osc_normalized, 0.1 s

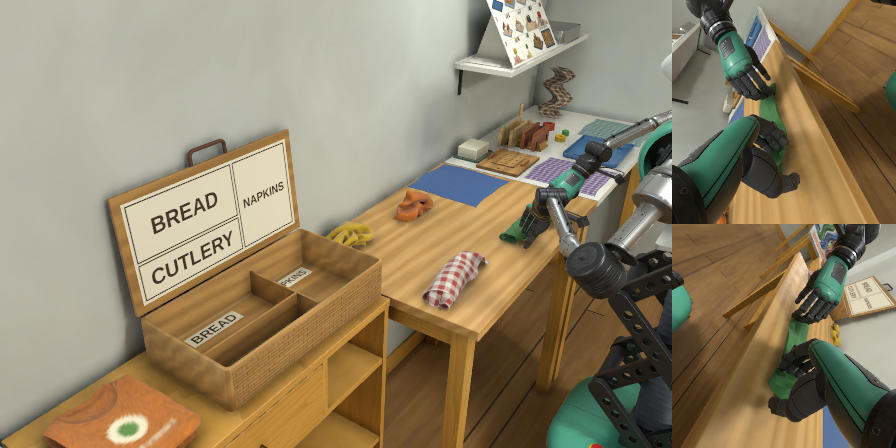R 398 -143 825, 35 -3 -93, 12 99 1, 45, tips 15 16 124, 21 77 125, 4 77 125, -13 77 122, -28 79 109. L 393 63 823, 34 5 -94, -14 99 0, 45, tips 15 -16 124, 21 -77 125, 4 -77 125, -12 -77 121, -28 -80 109. Base. Camera -127 1665 1712, 53 -71 -46, -80 -60 0

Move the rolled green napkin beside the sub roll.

[-0.025, -0.006, -0.001, 0.018, 0.046, -0.026, 0.04, 0.000, 0.000, 0.000, 0.000, 0.000, 0.000, 0.000, 0.000, 0.000, 0.000, 0.000, 0.000, 0.000, 0.000, 0.000, -0.028, 0.006, 0.000, -0.016, 0.045, 0.013, 0.05, 0.000, 0.000, 0.000, 0.000, 0.000, 0.000, 0.000, 0.000, 0.000, 0.000, 0.000, 0.000, 0.000, 0.000, 0.000, 0.000, 0.000, 0.000]
